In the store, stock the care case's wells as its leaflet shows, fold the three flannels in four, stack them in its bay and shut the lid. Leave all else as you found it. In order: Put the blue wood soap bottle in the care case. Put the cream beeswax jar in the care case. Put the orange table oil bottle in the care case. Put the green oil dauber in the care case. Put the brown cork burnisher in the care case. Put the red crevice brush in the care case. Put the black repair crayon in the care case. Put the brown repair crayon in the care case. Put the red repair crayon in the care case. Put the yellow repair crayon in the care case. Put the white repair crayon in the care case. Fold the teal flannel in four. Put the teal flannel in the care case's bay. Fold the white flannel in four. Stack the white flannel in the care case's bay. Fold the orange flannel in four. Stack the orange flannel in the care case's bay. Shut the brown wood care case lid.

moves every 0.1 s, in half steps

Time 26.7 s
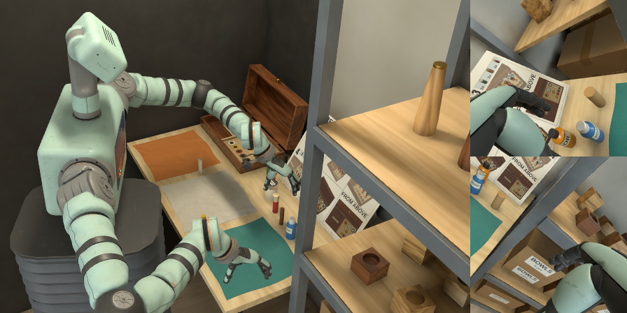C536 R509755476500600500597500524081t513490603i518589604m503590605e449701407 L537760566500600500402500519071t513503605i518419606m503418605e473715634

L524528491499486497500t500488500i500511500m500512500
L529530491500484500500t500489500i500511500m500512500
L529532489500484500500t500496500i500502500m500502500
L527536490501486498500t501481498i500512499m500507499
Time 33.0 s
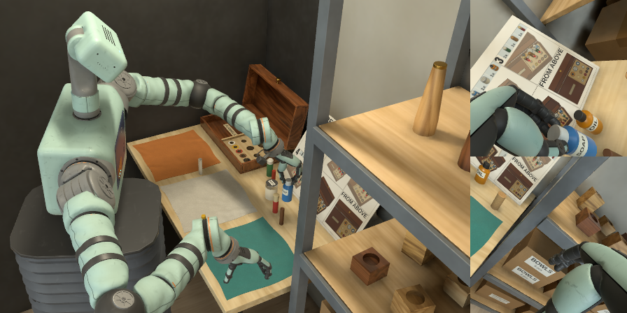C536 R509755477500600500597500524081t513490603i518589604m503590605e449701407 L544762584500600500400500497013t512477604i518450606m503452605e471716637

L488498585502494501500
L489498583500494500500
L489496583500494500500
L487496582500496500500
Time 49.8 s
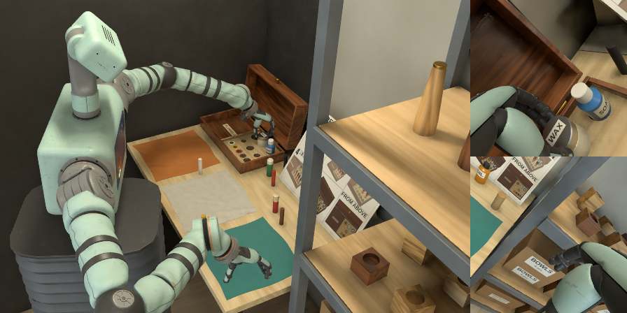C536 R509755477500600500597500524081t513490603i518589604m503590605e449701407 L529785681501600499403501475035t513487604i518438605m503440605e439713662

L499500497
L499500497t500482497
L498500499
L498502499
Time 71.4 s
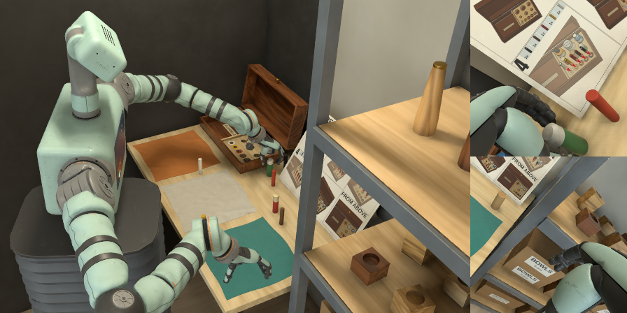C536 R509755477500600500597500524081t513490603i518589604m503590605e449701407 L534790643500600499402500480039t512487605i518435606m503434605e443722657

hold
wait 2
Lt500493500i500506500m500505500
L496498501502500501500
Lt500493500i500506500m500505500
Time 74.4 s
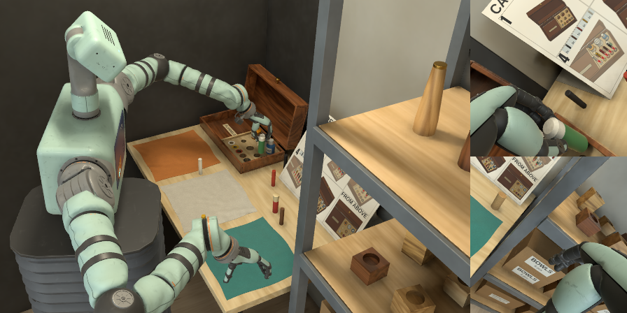C536 R509755477500600500597500524081t513490603i518589604m503590605e449701407 L525774659500600500401500484015t513476604i518446605m504451605e432706666

L481514532
L492520512
L497514503
hold
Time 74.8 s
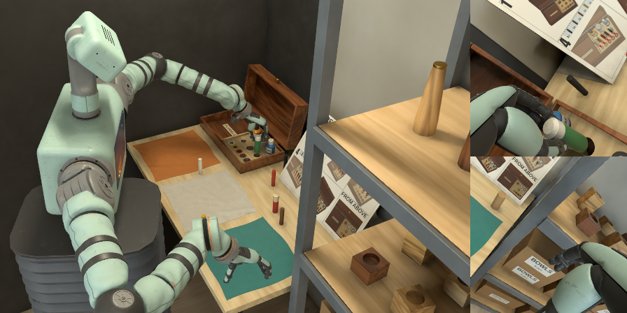C536 R509755477500600500597500524081t513490603i518589604m503590605e449701407 L522778663500600500401500485015t513476604i518446605m504451605e431707667

hold
L497496497
hold
hold
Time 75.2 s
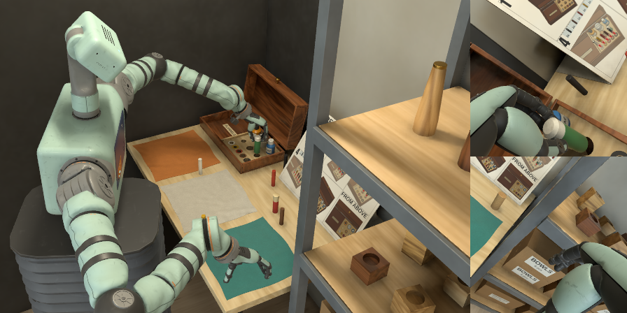C536 R509755477500600500597500524081t513490603i518589604m503590605e449701407 L522778663500600500401500485015t513476604i518446605m504451605e431707667

hold
L498500499498500499500
L499504502496500501500
L499506502494500500500m500501500
L497506501494500500500
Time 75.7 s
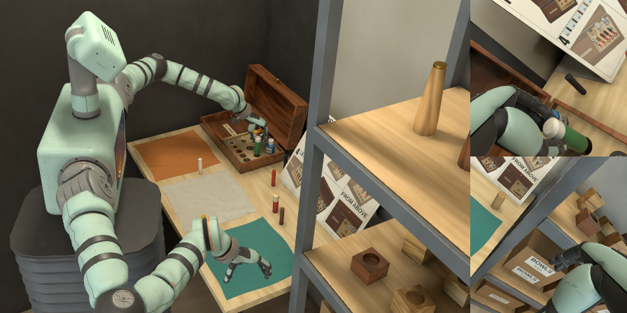C536 R509755477500600500597500524081t513490603i518589604m503590605e449701407 L522779663500600497401500485015t513476604i518446605m504451605e431708666

L497504501
L497502501
L498500499
L498502499
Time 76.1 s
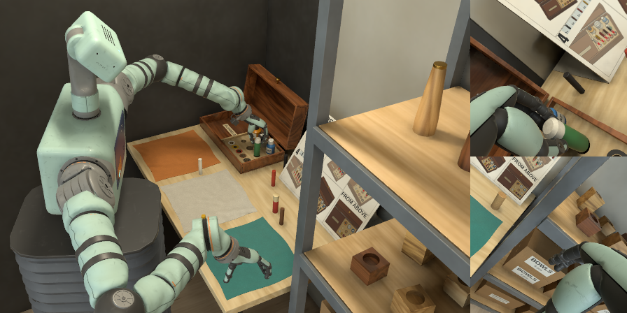C536 R509755477500600500597500524081t513490603i518589604m503590605e449701407 L522781664500600495401499485015t513476604i518445605m504450605e431708666

L498502499
L498502499
L499502497
L499502497
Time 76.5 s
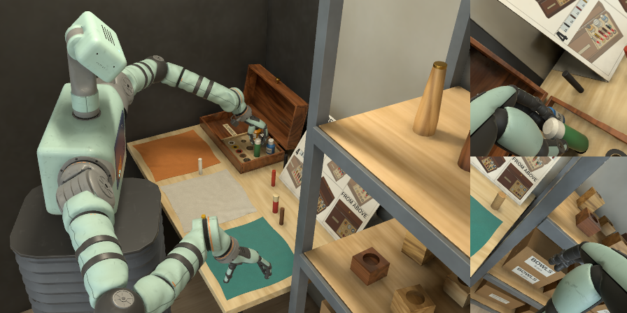C536 R509755477500600500597500524081t513490603i518589604m503590605e449701407 L522782663500600495401499485015t513476604i518445605m504450605e432709666

L498504499
L498506499
L498506499
L498506499
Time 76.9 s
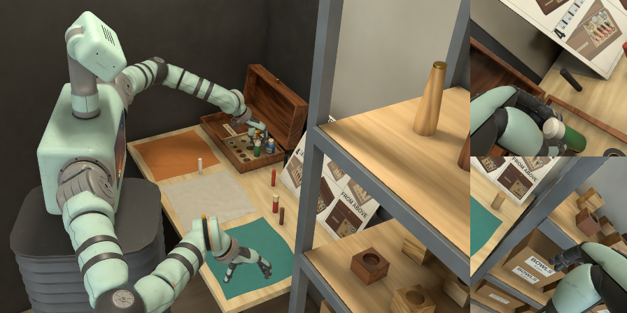C536 R509755477500600500597500524081t513490603i518589604m503590605e449701407 L522784663500600495401499485015t513476604i518445605m504450605e432710666

L498508499
L498508499
L498504499
L496502499
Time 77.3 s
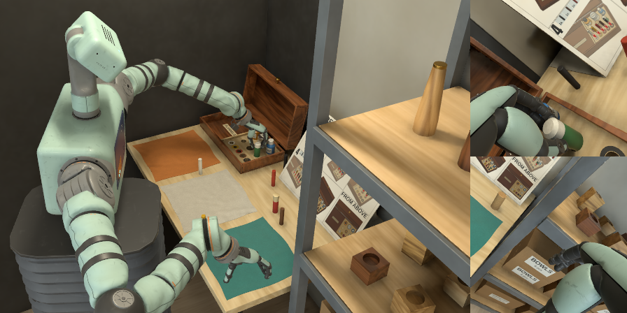C536 R509755477500600500597500524081t513490603i518589604m503590605e449701407 L522786664500600495401499485015t513476604i518445605m504450605e432712665

L497502497
L499502497
hold
L498500499
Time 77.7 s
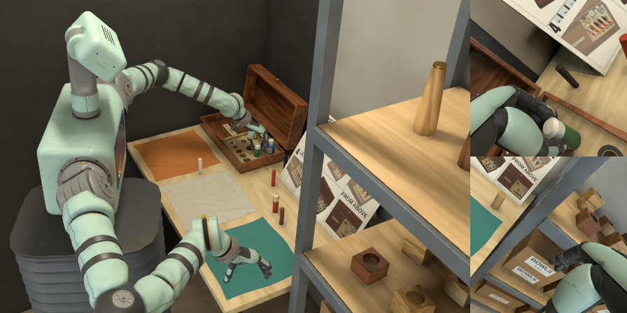C536 R509755477500600500597500524081t513490603i518589604m503590605e449701407 L522787663500600495401499485015t513476604i518445605m504450605e432713665

L498502499
L498502499
hold
Lt501489497i499508498
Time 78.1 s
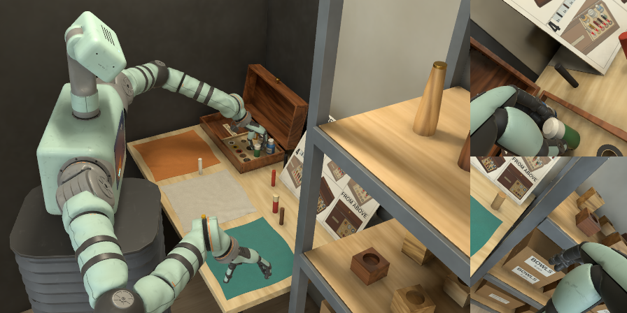C536 R509755477500600500597500524081t513490603i518589604m503590605e449701407 L522788663500600495401499485015t513476604i518446605m504450605e432713665

Lt501488496i499509497m500502499
Lt501487496i499510497
Lt501490498i500508498
Lt500497499i500503499m500501500
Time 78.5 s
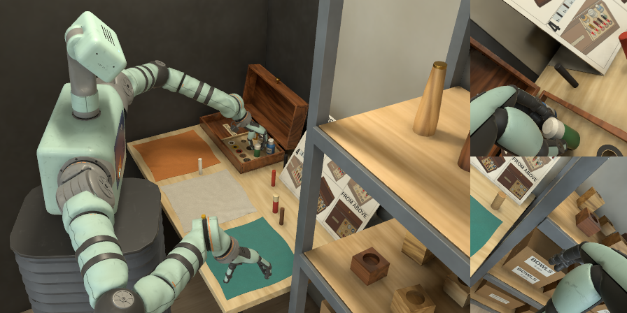C536 R509755477500600500597500524081t513490603i518589604m503590605e449701407 L522788663500600495401499485015t512476604i518446605m504451605e432713665

Lt500501500i500499500m500499500
Lt500501500i500498500m500498500
Lt500502500i500498500m500497500
Lt500502500i500497500m500497500
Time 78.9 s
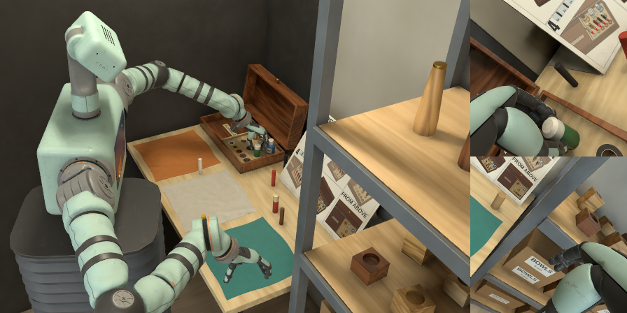C536 R509755477500600500597500524081t513490603i518589604m503590605e449701407 L522788663500600495401499485019t512478604i518443605m504448605e432713665

Lt501504500i500496500m500494500
Li500497500m500493500
Lt501502500i500499500
hold
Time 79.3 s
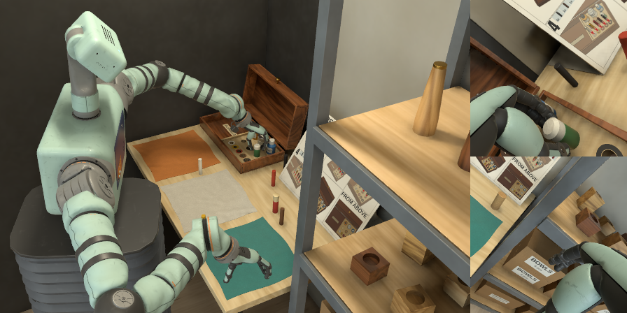C536 R509755477500600500597500524081t513490603i518589604m503590605e449701407 L522788663500600495401499485027t513481604i518440605m504442605e432713665

hold
hold
hold
hold
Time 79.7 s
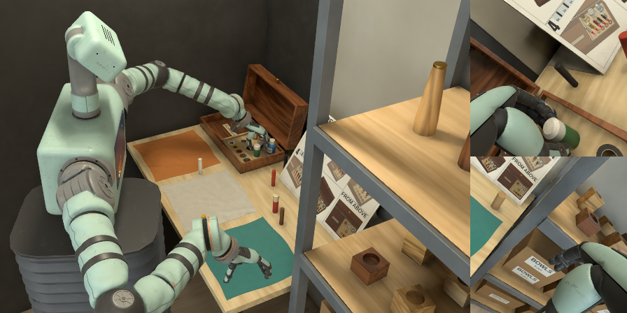C536 R509755477500600500597500524081t513490603i518589604m503590605e449701407 L522788663500600495401499485027t513481604i518441605m504441605e432713665

L498476499t500505500i499494500m500494500
L499456497t500509500i499491500m500490500
L501442490
L504438476500502500500i500495500
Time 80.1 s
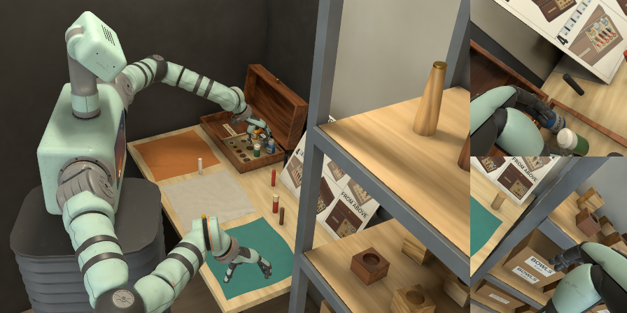C536 R509755477500600500597500524081t513490603i518589604m503590605e449701407 L523779662500600495401499485043t513488604i517433605m503432605e431709666

L510458451500504500500
L519482431500506500500
L523494419500506500500
L522496417500506500500
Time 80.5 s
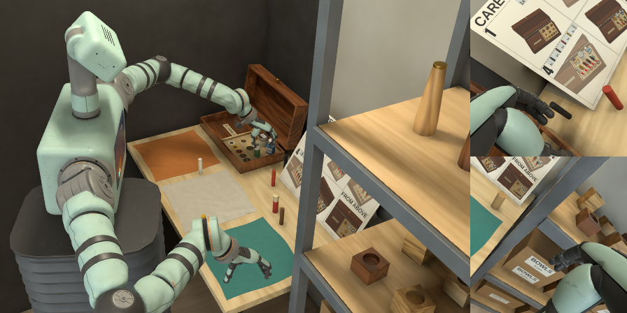C536 R509755477500600500597500524081t513490603i518589604m503590605e449701407 L527775647500600496401499489046t513490604i518431605m503431605e435709665

L521498419500506500500
L521496419501506498500
L521496419503506499500
L521496419502506501500
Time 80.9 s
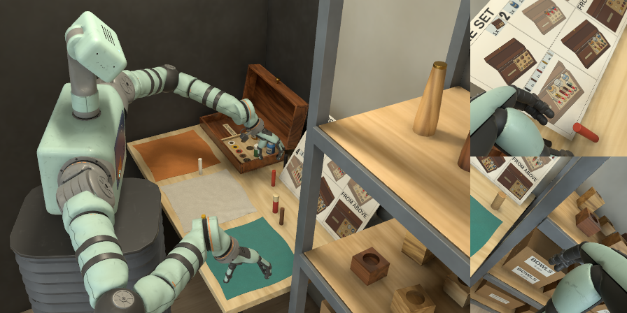C536 R509755477500600500597500524081t513490603i518589604m503590605e449701407 L532775629500600497400500494046t513490604i518431605m503431605e442715660

L521496419500506500500
L521498419501506498500
L521498419501506498500
L521496419500506500500
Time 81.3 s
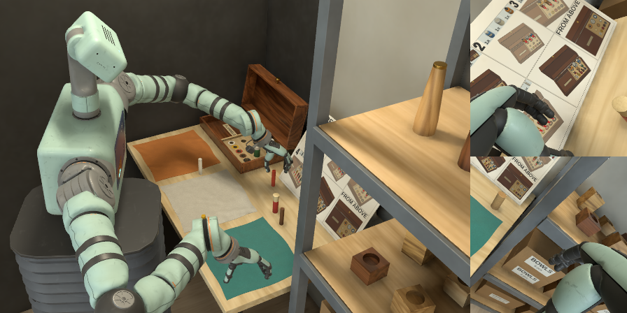C536 R509755477500600500597500524081t513490603i518589604m503590605e449701407 L538775611500600498400500498046t513490604i518431605m503431605e451721653

L521496419500506500500
L521498420500506500500
L521496420500506500500e546510452
L521496419503504499500e545508448
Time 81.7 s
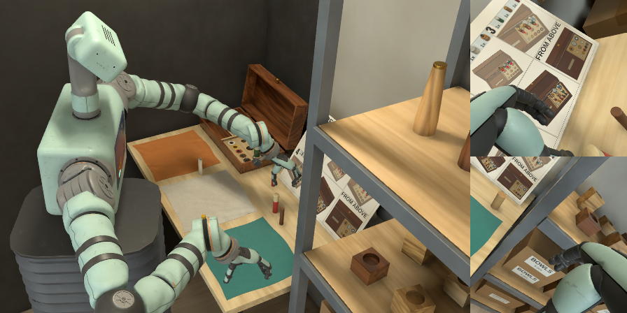C536 R509755477500600500597500524081t513490603i518589604m503590605e449701407 L543775593499600498400500503046t513490604i518431605m503431605e461724643

L521496419501506498500
L521496420500506500500
L521498420500506500500
L521498419501506498500
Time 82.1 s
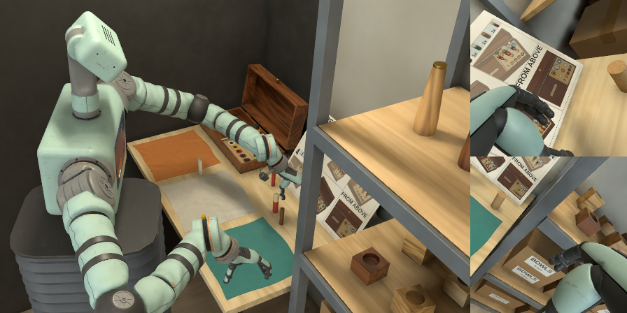C536 R509755476500600500597500524081t513490603i518589604m503590605e449701407 L548776574499600499400499507046t513490604i518431605m503431605e470726630

L521496419501506498500
L521496420501506498500
L521496420501506498500
L522498423501506498500
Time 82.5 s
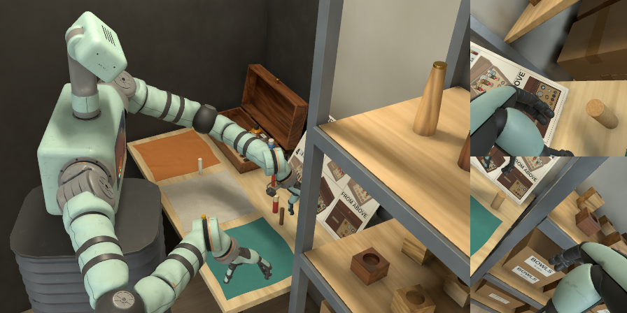C536 R509755476500600500597500524081t513490603i518589604m503590605e449701407 L554776556500600500401500512046t513490604i518431605m503431605e477726614

L521508427500504500500
L516520434500504500500
L509536461
L502550488
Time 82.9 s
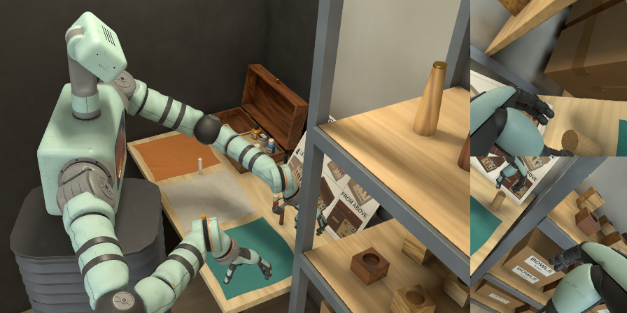C536 R509755476500600500597500524081t513490603i518589604m503590605e449701407 L557782544499600500401499514046t513490604i518431605m503431605e480726599

L497548501
L497534503
L497514501
L497502503
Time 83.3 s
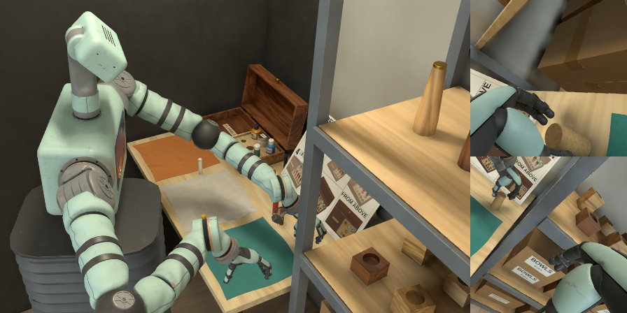C536 R509755476500600500597500524081t513490603i518589604m503590605e449701407 L557789544500600500401500514046t513490604i518431605m503431605e479728595

hold
hold
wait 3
L499496504
hold
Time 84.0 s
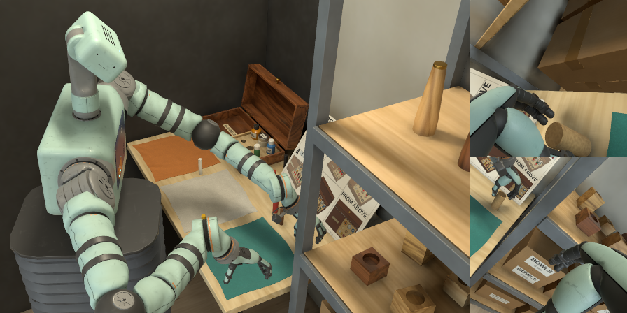C536 R509755476500600500597500524081t513490603i518589604m503590605e449701407 L557789545500600500401500514046t513490604i518431605m503431605e479728596

hold
hold
L495496502t500494500i500505500m500505500
L494496504501502498500e502494505
Li500505500m500505500
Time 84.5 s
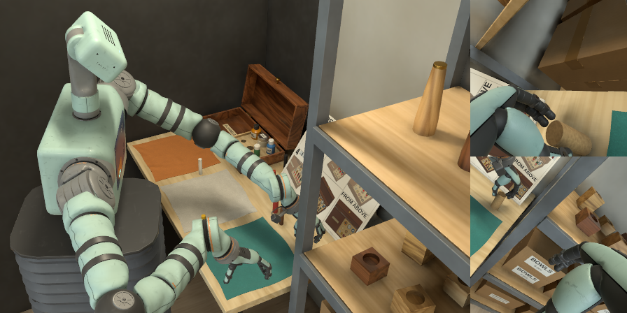C536 R509755476500600500597500524081t513490603i518589604m503590605e449701407 L557789545501600500401501515037t513485604i518435605m504435605e479728597

Lt500496500i500505500m500505500
Lt500496500i500505500m500505500
Li500505500m500505500
Lt500496500i500506500m500505500
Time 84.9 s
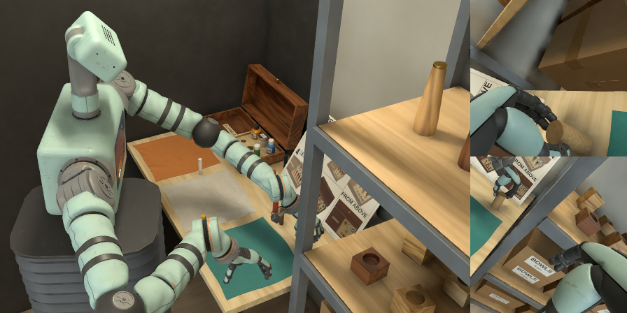C536 R509755476500600500597500524081t513490603i518589604m503590605e449701407 L557789545501600500401500515028t513482604i518441605m504441605e479728597

Lt500496500i500506500m500505500
Lt500496500i500506500m500505500
Lt500501500i500501500m500505500
Lm500505500
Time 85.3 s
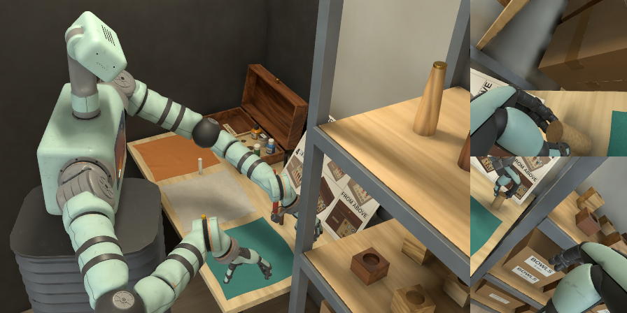C536 R509755476500600500597500524081t513490603i518589604m503590605e449701407 L557789545501600500401500515023t513481605i518444606m504446605e479728597

Lm500505500
Lt500496499i500504499m500500499
Lt500491498i500506498m500500499
Lt500489498i500507498
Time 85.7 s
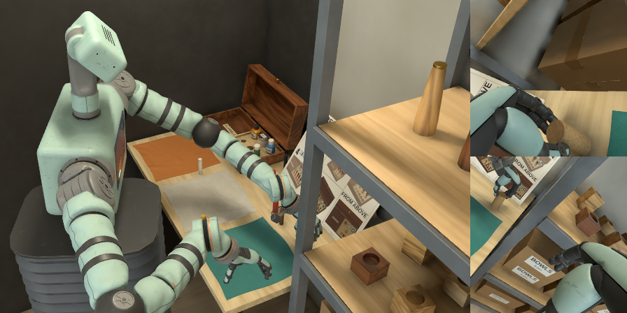C536 R509755476500600500597500524081t513490603i518589604m503590605e449701407 L557789545500600500401500515021t512480604i518445605m504448605e479728597

Lt501492499i500505499m500501500
hold
Lt502492498i499507498
Lt501491498i499509498m500502499
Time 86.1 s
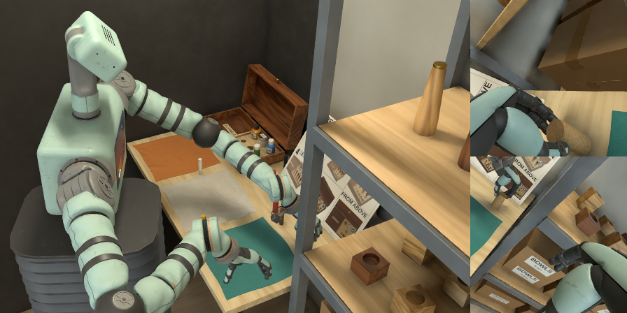C536 R509755476500600500597500524081t513490603i518589604m503590605e449701407 L557789545500600500401500515020t513479604i518444606m503448605e479728597

L497496501
hold
hold
L497478501
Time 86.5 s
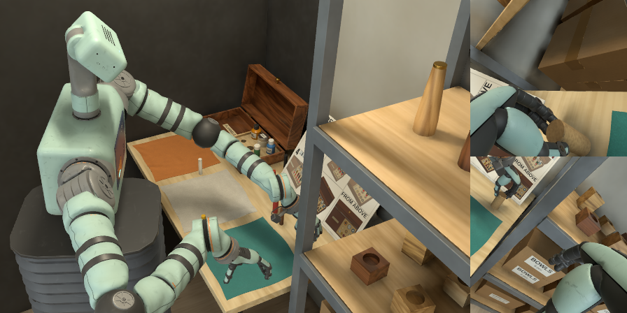C536 R509755476500600500597500524081t513490603i518589604m503590605e449701407 L557789545500600500401500515020t512479604i518445606m503448604e479728597

L497458501
L497442503
L497430503
L497424501
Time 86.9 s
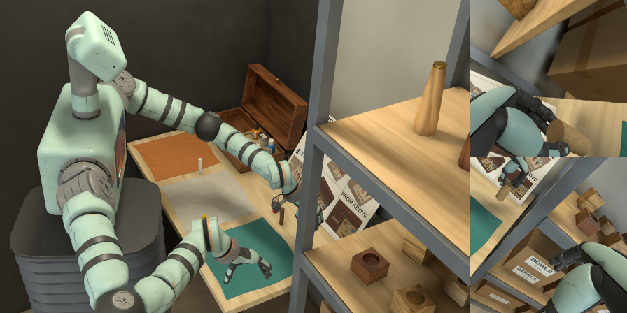C536 R509755476500600500597500524081t513490603i518589604m503590605e449701407 L557776545501600500401501515020t512479604i518445606m503448604e480725601

L496424505t502489498i500509497
L490440528
L483464551499498502500m500502499
L477482568t502487497i499510497e486498565
